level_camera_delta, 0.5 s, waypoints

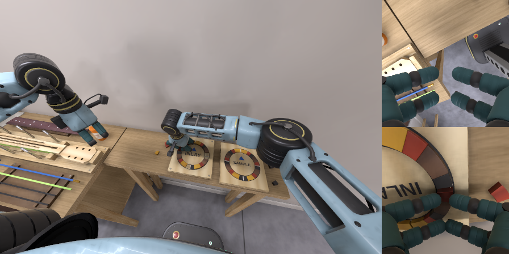R -44 526 343, 7 98 20, -94 0 34, 8, tips 19 -12 110, 19 12 108, -19 6 108, -19 -7 108. L -313 346 258, 0 100 0, 78 0 -63, 13, tips 19 15 109, 19 -15 109, -19 -15 109, -19 15 109. Base. Camera 547, 0 75 66, 100 0 0

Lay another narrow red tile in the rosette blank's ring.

R500503500500500500497t500500499i500500500m500499499r500501499 L500500500500500500499t500499500i500501500m500501500r500499500 B500500500
